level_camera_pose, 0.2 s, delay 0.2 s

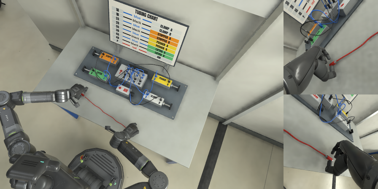R -64 1264 220, 7 100 -6, 62 0 78, 13, tips 17 27 107, 17 67 108, 6 44 74, -10 40 66, -21 38 60. L -415 1263 482, -8 100 6, -62 0 -78, 13, tips 18 -27 107, 17 -67 108, 6 -44 74, -10 -40 66, -22 -39 59. Base. Camera 2094, 0 93 36, 100 0 0
R484816305507600494562500578013t500500500i500500500m500500500r500500500l500500500 L396816371492600506438500422013t500500500i500500500m500500500r500500500l500500500 B500500500

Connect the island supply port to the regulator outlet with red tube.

R484820305507600495563500578013 L396820370493600506438500422013t499500500r500500499
